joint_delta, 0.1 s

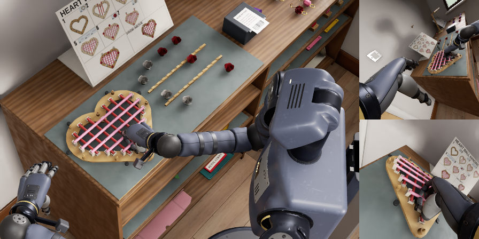R joints 2 12 -22 110 -33 -79 61, 505 -237 15, 23 -14 -96, 76 -59 26, 0, tips 18 39 102, 19 55 106, 7 45 63, -10 43 56, -22 41 51. L joints 71 18 -46 45 108 -81 -70, 659 71 248, -2 -41 -91, -5 91 -40, 96, tips 15 12 123, 21 -106 124, 4 -106 125, -13 -107 122, -28 -104 102. Torso joints 708. Camera 296 711 1621, 3 -56 -83, -99 -14 5

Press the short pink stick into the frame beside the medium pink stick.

R499500500490502503501500t502513495i503485490m500500500r500499500l501499501 L503496499490500498497500
